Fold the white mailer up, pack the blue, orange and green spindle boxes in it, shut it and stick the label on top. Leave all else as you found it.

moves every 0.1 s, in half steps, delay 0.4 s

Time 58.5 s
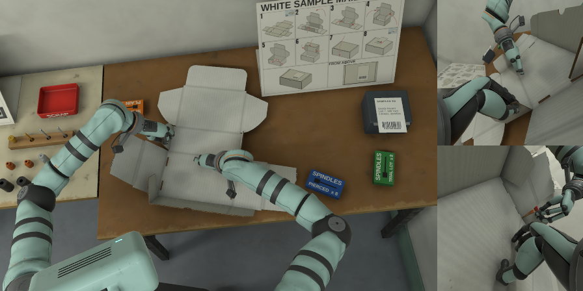C564 R468792373507595532406496534025t512513590i513565592m505537562e542744306 L433777386505599509400506494000t512467604i518458605m503454605e359746332

L512542469498490496500
L517548480490484497500t506478489i499518491m501508496
L516548492484482501500
L508542499486488502500
L502536504
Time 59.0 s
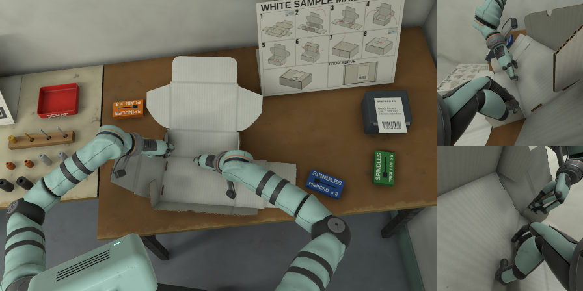C564 R468792373507595532406496534025t513513590i513565592m505537562e542744306 L434779375507598519401510486000t509464603i517457605m503454605e351752325

L498534506
L497530508
L496524509
hold
hold
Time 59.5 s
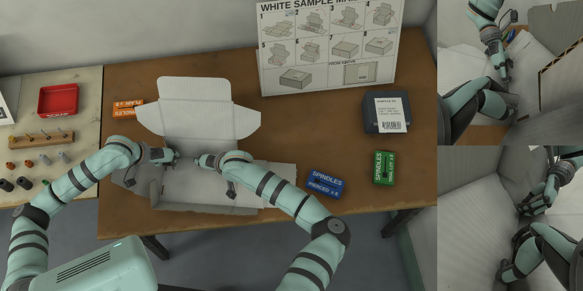C564 R468792373507595532406495534025t513513590i513565592m505537562e542744306 L437786372505599512403508475000t513464603i518454606m505455604e353756324

Re496528488
R500520503e489558477
Re478578469
Re468584465
Re459584464
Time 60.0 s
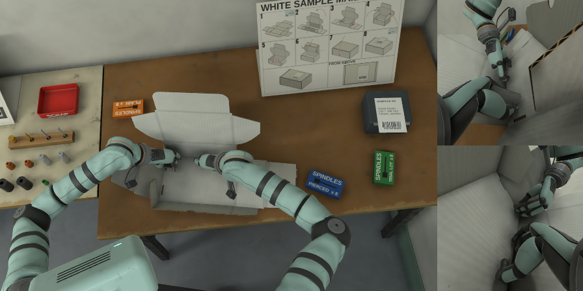C564 R468792373507595532406495534025t513514590i513565592m505537562e542744306 L437788372506599512403509476000t514463602i518454606m505455604e353757323

Re452582464
R502520504e445574463
Re458552473
hold
hold
